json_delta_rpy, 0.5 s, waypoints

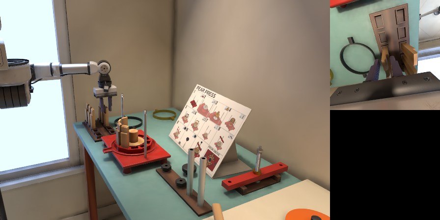R 663 292 875, 0 1 -100, -100 2 0, 30. Base. Camera 228 -1065 1349, 48 82 -32, 87 -50 2

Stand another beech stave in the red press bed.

{"arm": {"position": {"x": -0.1, "y": -0.5, "z": -0.8}, "rotation": {"roll": 0.0, "pitch": -0.1, "yaw": 0.0}, "grip": 0.00}, "base": {"forward": -0.2, "left": 0.2, "turn_left": 0.0}}
